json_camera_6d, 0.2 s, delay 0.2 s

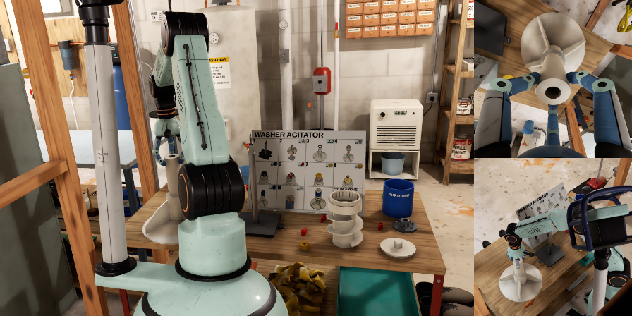R -218 6 1355, 7 94 33, -93 -6 36, 46, tips 0 -31 146, 27 16 146, -28 16 146. Base. Camera 1409, -7 -94 -33
{"arm": {"position": [-0.218, 0.006, 1.355], "rotation": [-0.357, 0.335, -0.872, -0.931, -0.056, 0.360], "gripper": 0.046, "thumb": [0.000, -0.031, 0.146], "index": [0.027, 0.016, 0.146], "middle": [-0.028, 0.016, 0.146]}, "base": [0.000, 0.000, 0.000]}

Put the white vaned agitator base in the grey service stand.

{"arm": {"position": [-0.218, -0.040, 1.337], "rotation": [-0.354, 0.336, -0.873, -0.932, -0.055, 0.357], "gripper": 0.031, "thumb": [0.000, -0.011, 0.138], "index": [0.002, 0.002, 0.133], "middle": [-0.002, 0.002, 0.134]}, "base": [0.000, 0.000, 0.000]}
